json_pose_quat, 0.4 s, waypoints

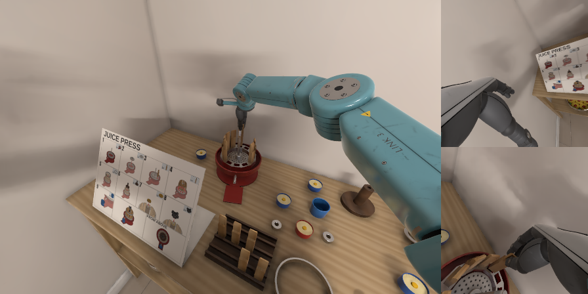R 708 -331 1052, 1 0 -100, 86 -51 1, 3, tips 15 38 124, 22 56 126, 4 57 125. L 430 386 1268, 0 0 -100, -100 0 0, 96, tips 15 12 123, 21 -106 124, 4 -106 125. Base. Head -20 37. Camera 132 -30 1431, 75 -27 -60, -34 -94 0
{"right": {"position": [0.708, -0.331, 1.052], "rotation": [0.001, 0.869, 0.494, 0.003], "gripper": 0.003, "thumb": [0.015, 0.038, 0.124], "index": [0.022, 0.056, 0.126], "middle": [0.004, 0.057, 0.125]}, "left": {"position": [0.430, 0.386, 1.268], "rotation": [0.001, -0.707, 0.707, -0.001], "gripper": 0.096, "thumb": [0.015, 0.012, 0.123], "index": [0.021, -0.106, 0.124], "middle": [0.004, -0.106, 0.125]}, "base": [0.000, 0.000, 0.000], "head": [-0.350, 0.649]}

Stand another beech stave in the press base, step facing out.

{"right": {"position": [0.708, -0.329, 1.050], "rotation": [0.004, 0.869, 0.494, 0.001], "gripper": 0.000, "thumb": [0.016, 0.049, 0.121], "index": [0.021, 0.049, 0.123], "middle": [0.004, 0.053, 0.123]}, "left": {"position": [0.430, 0.387, 1.268]}, "head": [-0.348, 0.649]}
